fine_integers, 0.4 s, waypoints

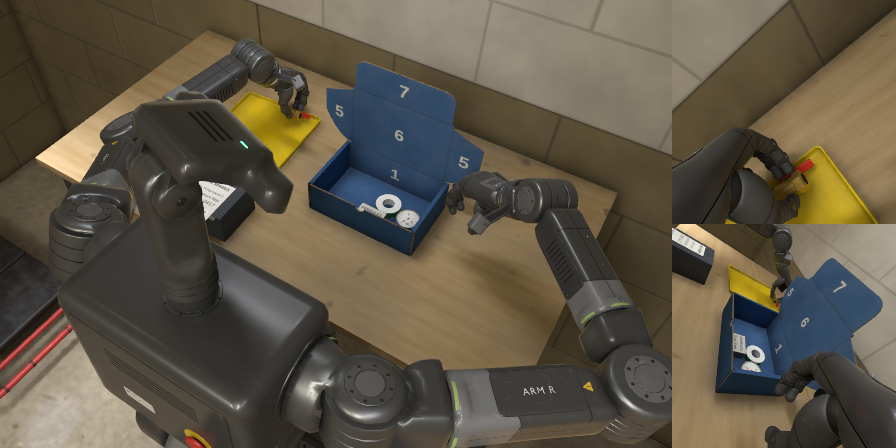R 507 -152 996, 8 15 -98, 48 86 17, 35, tips 14 22 124, 23 72 125, 6 72 125, -10 40 66, -22 39 60. L 675 357 900, 0 0 -100, -100 1 0, 22, tips 15 -31 123, 23 -67 125, 6 -69 125, -10 -40 60, -21 -41 54. Base. Camera -247 -356 1870, 54 35 -77, 54 -84 0
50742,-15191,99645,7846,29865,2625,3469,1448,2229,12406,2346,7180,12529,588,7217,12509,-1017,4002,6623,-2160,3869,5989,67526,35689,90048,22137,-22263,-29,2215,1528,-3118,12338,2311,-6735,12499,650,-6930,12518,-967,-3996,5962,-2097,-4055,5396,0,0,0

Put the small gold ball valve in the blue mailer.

50669,-15213,99674,7847,29861,2630,3482,1459,2218,12406,2380,7236,12529,591,7262,12495,-1025,4006,6589,-2131,3864,5997,61491,30777,95304,22139,-22269,1,729,1628,-4118,12138,2332,-6299,12355,606,-6319,12308,-967,-4096,5762,-2126,-4144,5127,-1,3,0
